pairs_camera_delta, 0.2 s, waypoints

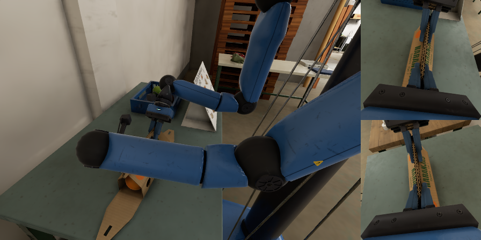R -106 67 626, -26 95 -17, -95 -22 21, 10. L -136 117 546, 15 26 95, 95 22 -21, 10. Base. Camera 521, 7 -84 -54

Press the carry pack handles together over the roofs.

R: position x=+0 y=+1 z=+0 rotation rx=+0.6 ry=+0.0 rz=-0.4 grip=-10 | L: position x=+1 y=+2 z=+1 rotation rx=-0.7 ry=-0.1 rz=+0.0 grip=+14 | base forward=+0 left=+0 turn_left=+0.0
